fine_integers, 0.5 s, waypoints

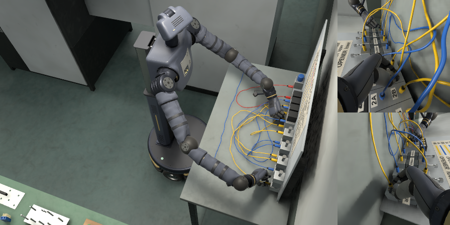R 676 -436 49, 69 1 -73, 0 100 1, 0, tips 18 37 124, 17 59 126, 7 45 63, -10 43 56, -22 42 51. L 688 -22 53, 73 -3 -69, 3 100 0, 1, tips 17 -35 124, 16 -57 126, 6 -45 63, -11 -43 56, -22 -41 51. Base. Camera 584 -1162 1689, -27 50 -82, 94 34 -11
67586,-43580,4871,-1,23854,89,0,1760,3688,12368,1655,5856,12587,668,4463,6292,-995,4310,5612,-2179,4173,5119,68836,-2174,5259,377,23263,-194,86,1702,-3527,12422,1588,-5693,12572,649,-4533,6272,-1050,-4325,5598,-2196,-4129,5118,0,0,0

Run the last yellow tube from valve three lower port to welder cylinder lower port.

67758,-43538,4748,52,23811,79,0,1769,3588,12367,1627,5957,12586,665,4467,6286,-1003,4322,5576,-2141,4178,5126,69038,-2094,5152,315,23226,-131,0,1710,-3441,12417,1588,-5811,12577,645,-4534,6261,-1071,-4349,5557,-2181,-4130,5194,24,0,9
